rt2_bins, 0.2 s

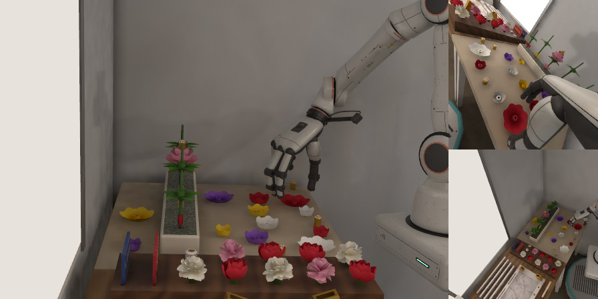R 314 -302 53, 0 0 -100, 96 27 0, 98, tips 21 7 176, 33 126 178, 9 127 178, -14 57 94, -30 55 84. Base. Camera 1030 1157 553, -32 -92 -24, -95 31 5

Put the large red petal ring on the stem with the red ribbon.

0 128 129 121 128 128 128 72 128 128 128 128 128 128 128 128 128 128 128 128 128 128 128 128 128 128
